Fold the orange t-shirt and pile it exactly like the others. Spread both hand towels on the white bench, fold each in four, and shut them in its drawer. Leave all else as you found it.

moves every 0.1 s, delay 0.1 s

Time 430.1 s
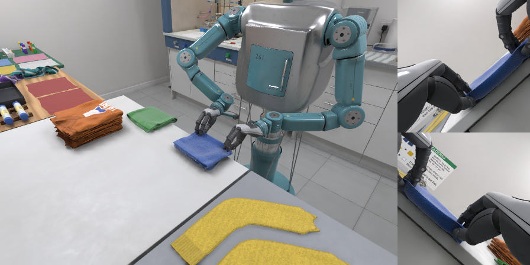C533 R499632455457566439461425446011t517535624i521561626m504561626e484580538 L525632428437567460557574536010t516467625i522443627m504442626e642608450

Rt499475499i500522499m500520499 L500502501499500501500t499522499i499478498
R501501500499500500500t500488499i500512499m500512499 Lt500511499i499488498m500489499
Ri500505500m500505500 L500501501i500495499m500495499
R501501500 L500501501t500501500
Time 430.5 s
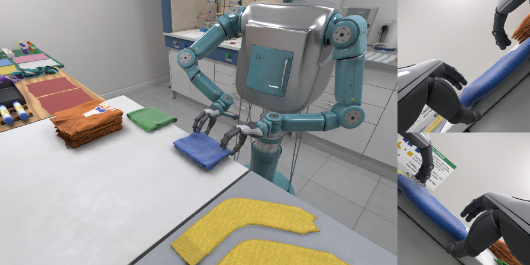C533 R499632455456566439462425447062t515508624i521585625m504585625e484580538 L525632428437566459556575535060t515491624i521416625m504416626e642609450

R500501500500500501500
R500501500 L500501500500500501500
R500501500 L500501500
R500501500499500500500
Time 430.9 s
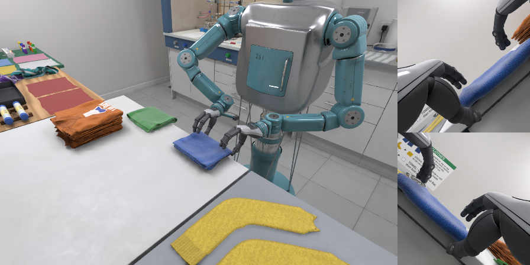C533 R499632455456565439462424447063t515508624i521585625m504586625e484580538 L525632428436566459555576535062t515492624i521415625m504415625e642609450

R501501500 L500501500
R501501500 L500501500
R500501500 L500501500499500501500
R500501500499500501500
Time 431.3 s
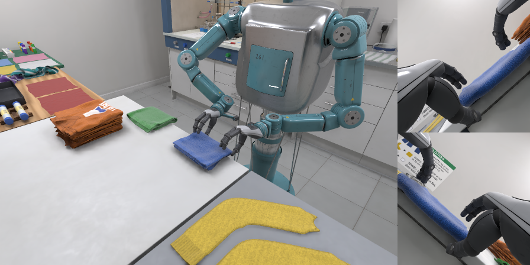C533 R500633455456565438462424447063t515508624i521585625m504586625e484581538 L525633428436565459555576535062t515492624i521415625m504415625e641609450

hold
R500500500500500500500
R500500500
hold
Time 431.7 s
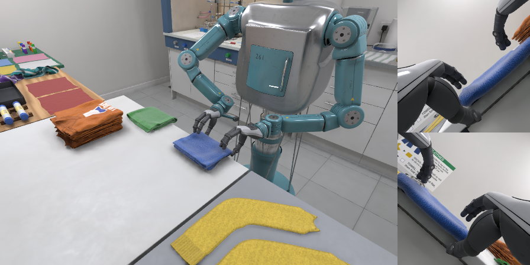C533 R500633455455564438463423448063t515508624i521585625m504586625e485581538 L525633428436565459555576534062t515492624i521415625m504415625e641609450

hold
B497498500
B486494500
L501500501 B471488500
B458483499
